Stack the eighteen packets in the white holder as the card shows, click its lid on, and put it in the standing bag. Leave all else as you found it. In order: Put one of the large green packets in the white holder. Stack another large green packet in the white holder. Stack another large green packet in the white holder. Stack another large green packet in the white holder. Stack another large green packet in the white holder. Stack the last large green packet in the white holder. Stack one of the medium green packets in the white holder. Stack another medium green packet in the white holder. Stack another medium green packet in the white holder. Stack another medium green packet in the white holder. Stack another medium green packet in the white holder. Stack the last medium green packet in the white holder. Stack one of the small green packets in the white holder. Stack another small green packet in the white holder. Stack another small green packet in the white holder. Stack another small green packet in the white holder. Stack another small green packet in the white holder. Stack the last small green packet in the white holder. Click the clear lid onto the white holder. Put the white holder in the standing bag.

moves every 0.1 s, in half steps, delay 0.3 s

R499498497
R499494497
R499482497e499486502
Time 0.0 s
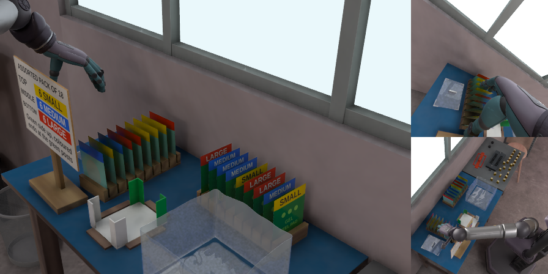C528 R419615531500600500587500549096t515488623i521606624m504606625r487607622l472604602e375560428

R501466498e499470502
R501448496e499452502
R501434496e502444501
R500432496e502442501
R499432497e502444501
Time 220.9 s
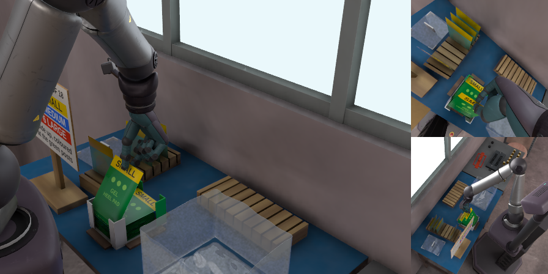C528 R458635476458583464561555556000t516539623i516554624m507545565r490542557l478542552e456523406

hold
hold
R496506499503500499500t500501500i500499500
R497514503503498497500t500499500i500499500
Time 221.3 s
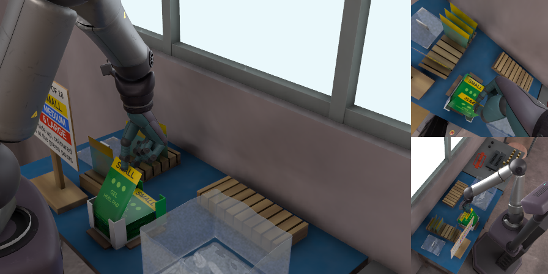C528 R457635476459584464565555553000t516539623i516554624m507545565r490542557l478542552e454522408

R503524508507498494500t500498500i500502500
R512530513510496491500t500496500i499504500
R520538516511496489500t500491500i499511500m500500502r500500502l500499502e521512519
R521542519513496488500t500491501i499510501m500499505l500498503
R521548519513496488500i499508501m500500504r500499506l500499502
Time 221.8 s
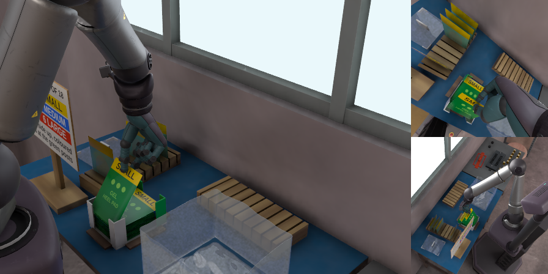C528 R457637476460585465565553554000t516537623i516555624m507545565r490542557l478542552e455522409

R520552516511496487500t500496501m499499506l501498503
R515556512511498487500i500502500m499500505r500499505l501498503
R510554508511498487500m500499504
R505548504511498489500m500500502l501500502
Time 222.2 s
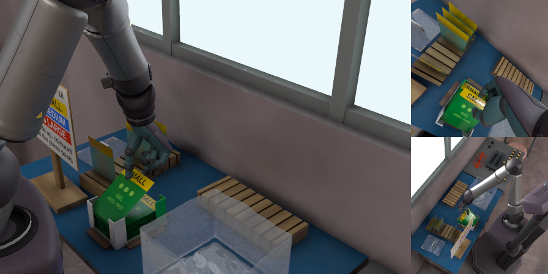C528 R461644480466589470567546559011t515528624i515566625m507544568r490541560l478540554e458524412

R504540501510498491500r500500501
R505528504
R509518505504500495500l500501501
R512510509503500497500
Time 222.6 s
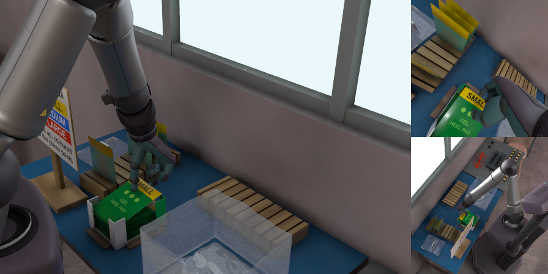C528 R463653482472593474569538562014t515526624i515568625m506543573r490540565l479538558e459526419

R512504509503500497500
R510490508503500497500l500500501
R504474506503498499500m500500501
R501456509503488499500
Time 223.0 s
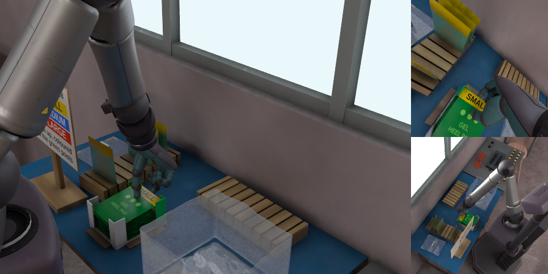C528 R465657483475594477569534563014t515526624i515568625m506543574r490540566l479539559e460527424

R499446515502476501500e503494452
R498452521502464501500e520506454
R496464526501456503500
R497476529503452503500
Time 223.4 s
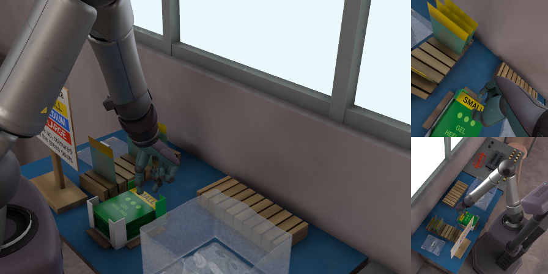C528 R466654485476595478569533565014t515526624i515568625m506543574r490540566l479539560e459526422

R495480530503448503500
R497482531503448503500
R495482530503448503500
R497482531503448503500
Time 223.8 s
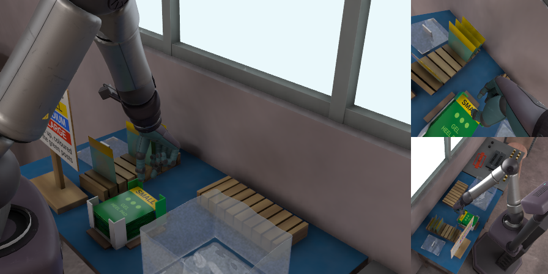C528 R466648488480594474553533578014t515526624i515568625m506543574r490540566l479539560e463528416

R497482531505450504500e558554482
R497482531505450504500e557558485
R495484530505450504500e555560491
R495484530504448501500e550560498
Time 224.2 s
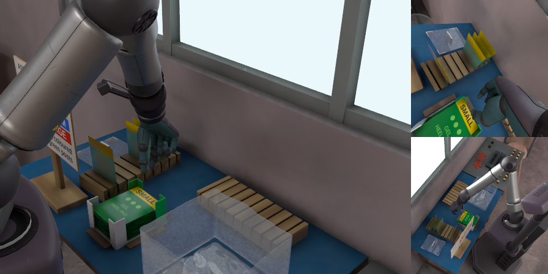C528 R466645493487595470528532590014t515526624i515568625m506543574r490540566l479539560e471534412

R496484528504448501500
R496482528503448503500
R496482528503448503500
R495482530503450503500
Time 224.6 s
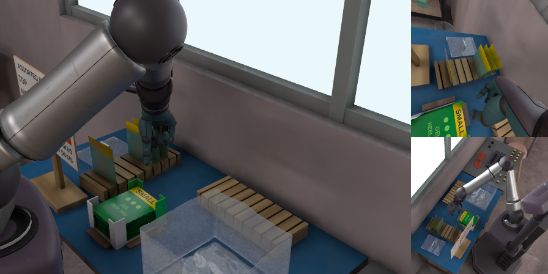C528 R465643499493595470502531595014t515526624i515568625m506543574r490540566l479539560e480543411

R495484530503450503500
R495484530503450503500
R497484529503448503500
R496484528503448503500e526554533
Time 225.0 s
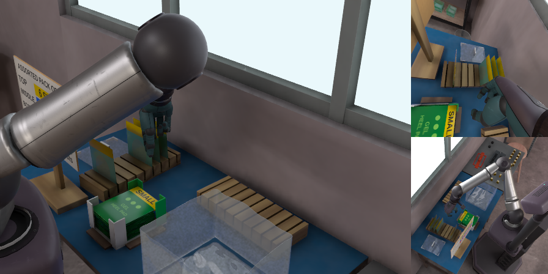C528 R465640503501595470475529592014t515526624i515568625m506543574r490540566l479539560e486552412

R496486528503448503500
R496488528503448503500
R497488529504450501500
R496488528504450501500
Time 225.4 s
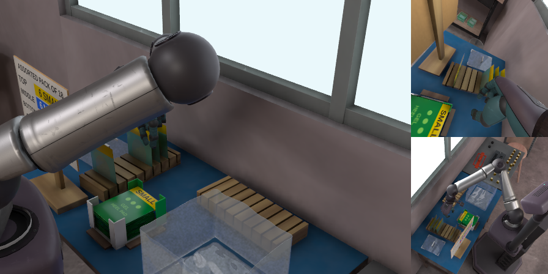C528 R465638509507596473449527582014t515526624i515568625m506543574r490540566l479539560e490559417

R496490528503450503500
R496490528503448503500
R496492528503448503500e501538554
R498492527503448503500e499538553
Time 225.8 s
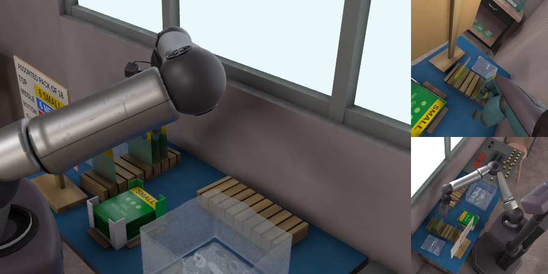C528 R465636514513597477428525565014t515526624i515568625m506543574r490540566l479539560e492566423

R498494527503450503500
R498494527503450503500
R496494528503450503500
R496494526504448501500
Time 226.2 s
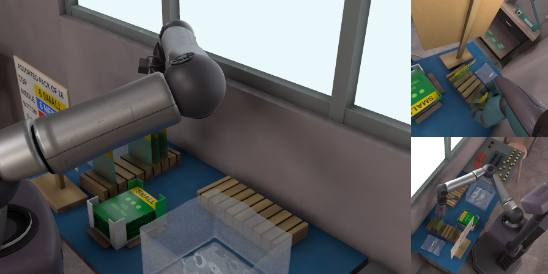C528 R464635519517597483412523543014t515526624i515568625m506543574r490540566l479539560e492572432

R496494526504448501500
R498494527504448501500
R498494527503450503500e479524560
R498494527503450503500
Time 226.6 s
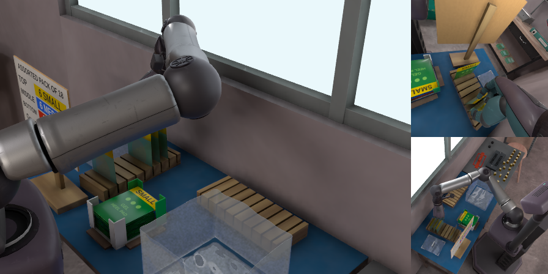C528 R464634524519598490404520517014t515526624i515568625m506543574r490540566l479539560e491576440

R498494527503450503500
R498494527502448501500
R498494527502448501500
R498494527503448503500
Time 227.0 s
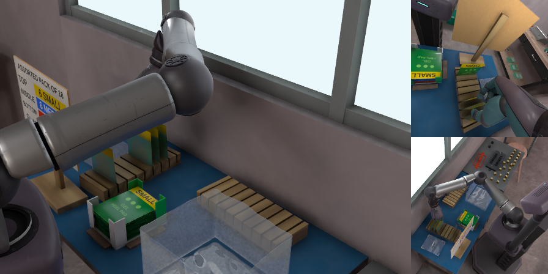C528 R464633529519598497402519490014t515526624i515568625m506543574r490540566l479539560e488579449

R498494527503450503500
R498494527503450503500e457490550
R498494527504450501500e455484551
R499496525504452501500e453478550
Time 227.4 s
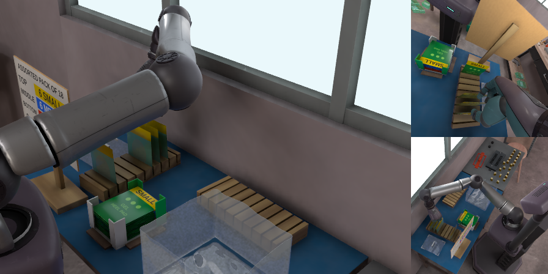C528 R464633534518598504409518463014t515526624i515568625m506543574r490540566l479539560e483580458

R498500523502456501500e456486543
R499512515502468501500e471498532
R499520508502480501500
R499520502
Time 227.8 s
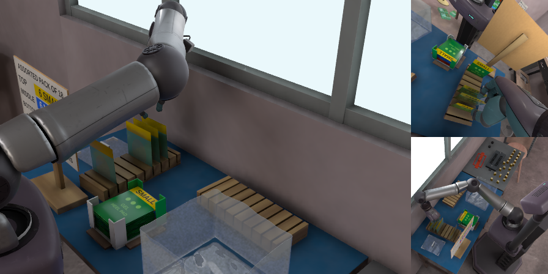C528 R464632539514598510422517440014t515526624i515568625m506543574r490540566l479539560e476578465

R500512500
hold
hold
hold
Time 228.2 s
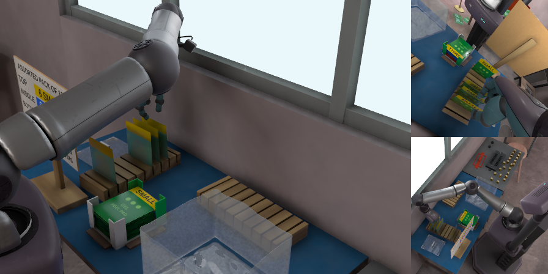C528 R464635541512598512431517430014t515526624i515568625m506543574r490540566l479539560e473578469

R499504497t500505500i500495500
R501510498500498500500t500501500i500497500
R503520499t500506499i500495499m500500498r500500499l500500499
R504526501t500504500i500496500m500501500r501500500l501500500
R504526501
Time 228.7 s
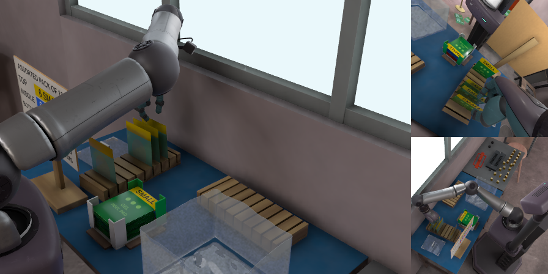C528 R464636541512598513431517429013t515527624i515567625m506543574r490540566l479539560e473578469

R504524501t500502501i500497501m500500501r500500501
Rt499503500i500496500
R501508498i500497499r499500500
Rt500508498i501492498m500500497r500500497l500500498
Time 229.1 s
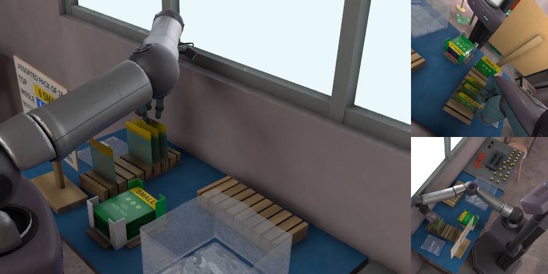C528 R464639542512598513432517429005t516532624i516562625m506544574r491540566l479539559e473580470

Rl500500497
Rt500501500i500501500m500500501r500500501l499500500
Rt500503499i500498499m499500500r500501500l500501500
Ri501497499m500500497r500500497l500501498
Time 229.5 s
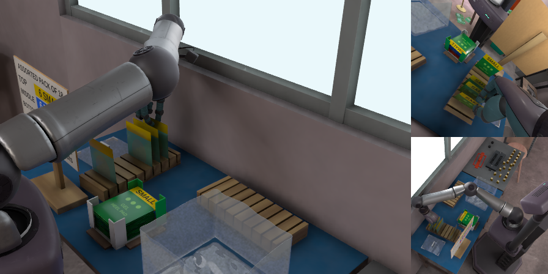C528 R465642542512598513432517429000t515536624i516557625m506543574r490540565l479539559e473581470

Rt501504499m500500497r500500497
Rm500500497r500500497
Ri500497499m500500497r500500497l501501498
Rt500504499l501501498
Ri500496499m500500497r500501497l500501498
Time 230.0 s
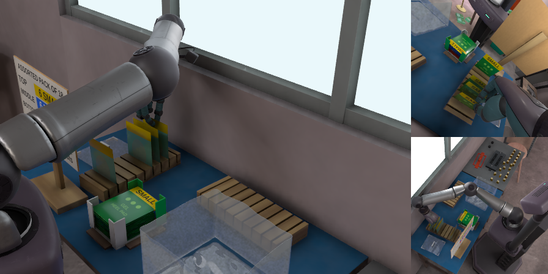C528 R465642542512598513432517429000t515539623i517555624m506544570r490540562l479540556e473581470

R499496497m500500497l500500498
R499486497
R499468497t501505499m500501498r499501499l500500499
R498440495
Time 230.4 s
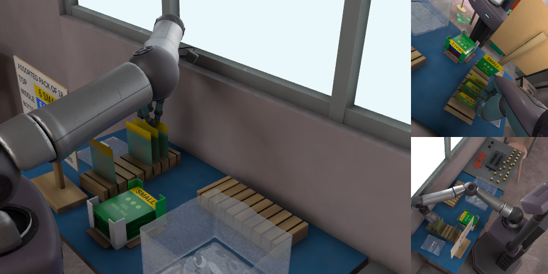C528 R465642542512598513432517429000t515539623i516555624m506544567r490541559l479541554e473581470

R502418490500502500500i501496499
R524408471499510497500e503444475
R548412448497518497500e516434453
R564428428496530494500t500505498i501494498e528428434
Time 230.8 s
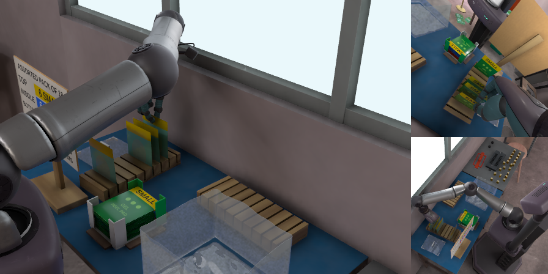C528 R464638542512599512432517429000t515539624i516555625m506545565r490542558l478541552e472579470

R564446422496538494500e533436425
R542466435495546492500e528452434
R517482451495550492500
R498492467493552491500
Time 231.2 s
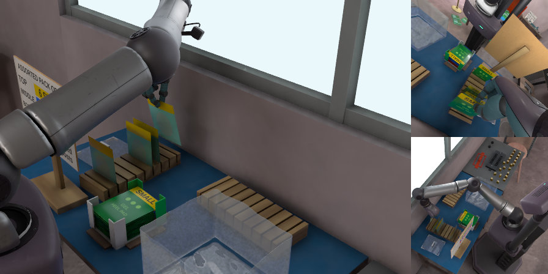C528 R470624536514598511427518434000t515540624i517555625m506545564r489542558l478541552e474570464

R489496472492552493500
R488498476492552493500
R486498475494552493500
R486498475495552492500
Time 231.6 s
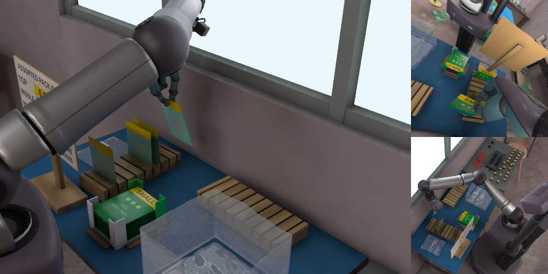C528 R475620527521598503413520455000t515540623i517554625m506545564r489542558l478541552e478562454

R486498475495552492500
R486498475495552492500
R488498476495552492500
R488498476495552492500e500474466
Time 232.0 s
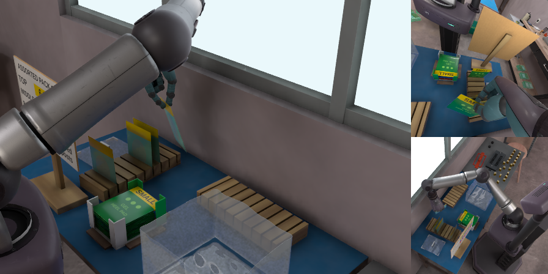C528 R474620523524597493405522480000t515540623i517554625m506545564r489542558l478541552e479558449

R488498476495552492500
R488498476495552492500
R488498476495552492500t502505499i500495498
R488498476493552491500
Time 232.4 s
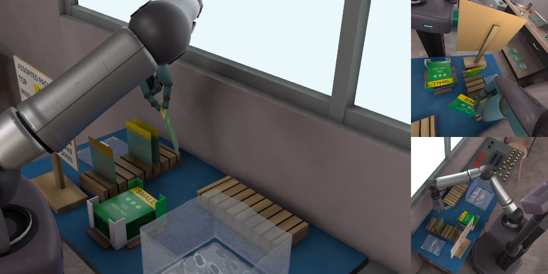C528 R472620520526595482404527507000t515540623i517554625m506545564r489542558l478541552e479553443

R488498476493552491500
R488498474495552492500
R490498475495552492500
R488498474495552492500
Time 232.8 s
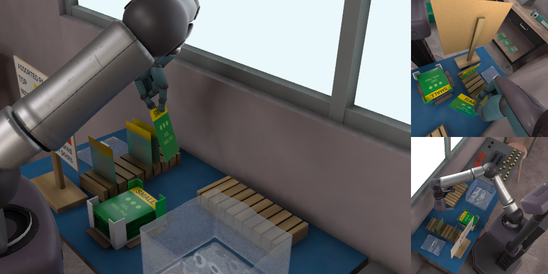C528 R470620516524593472411532532000t515539624i516554625m506545564r489542558l478541552e478548438

R490498475495552492500
R488498474495552492500
R490496475495552492500e475466475
R490498475493552491500
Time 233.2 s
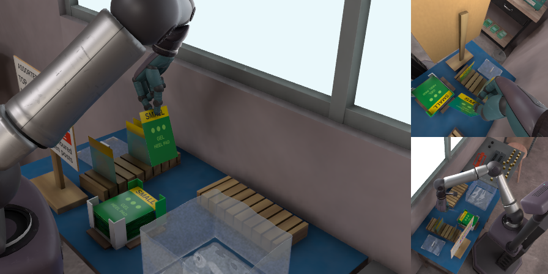C528 R468620512519591463425538555000t515540624i516554625m506545564r489542558l478541552e474542433

R490498475493552491500
R490498475495552492500
R490496475495552492500
R490496475495552492500
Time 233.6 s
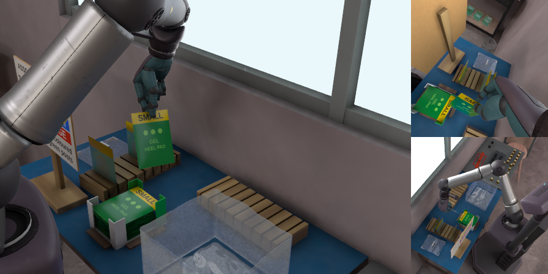C528 R466620508511589455446543572000t515540624i516554625m506545564r489542558l478541552e470536429

R490498475495552492500
R491498473493552491500
R489498472493552491500
R491496473493552491500
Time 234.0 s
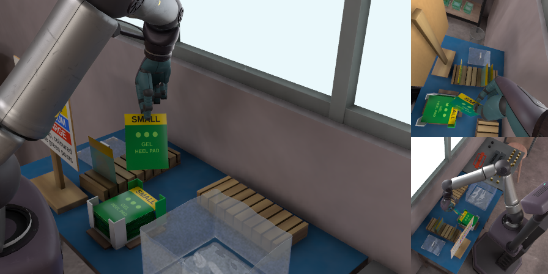C528 R464619505501587450470548583000t515540624i516554625m506545564r489542558l478541552e464530426

R491496473495552492500
R491496473495552492500
R491498473495552492500
R489498472493550491500
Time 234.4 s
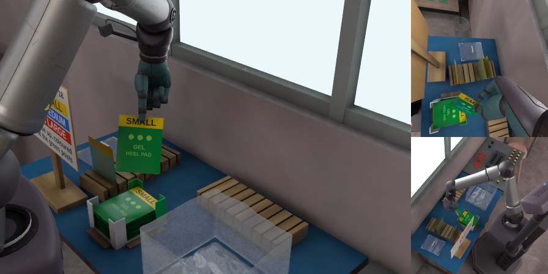C528 R463619501491585448497552585000t515540624i516554625m506545564r489542558l478541552e456525425

R489498472493550491500
R491496473493552491500
R491500473495552492500
R491512473495548492500
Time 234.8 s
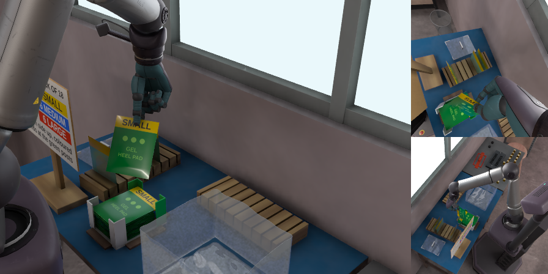C528 R461619497480584449523554581000t515540624i516554625m506545564r489542558l478541552e449521423

R492528476495542492500
R494538483496530494500
R496540488
R498530493
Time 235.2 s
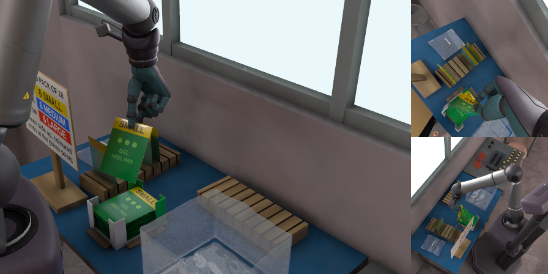C528 R459619493470583453547555569000t515540624i516554625m506545564r489542558l478541552e442518422

hold
hold
hold
hold
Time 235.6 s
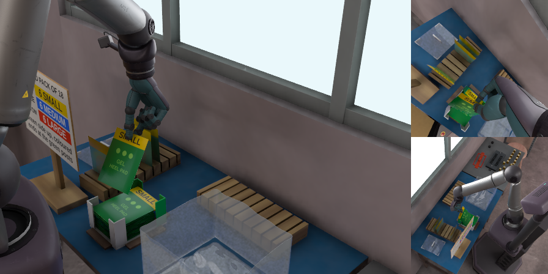C528 R458625491466583456557555561000t515540624i516554625m506545564r489542558l478541552e442518424

R504506489501500503500
R512516481502500505500e517504489
R520530465
R525538456
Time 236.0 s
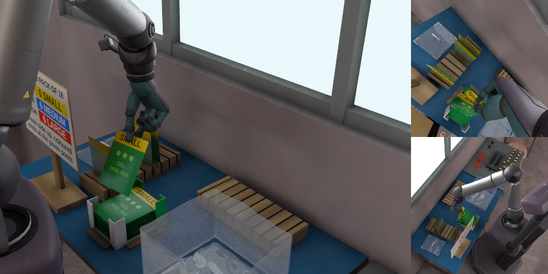C528 R458626491466583456557555561000t515540624i516554625m506545564r489542558l478541552e442518424

R516538457
R505532464
R493520474
R486512480
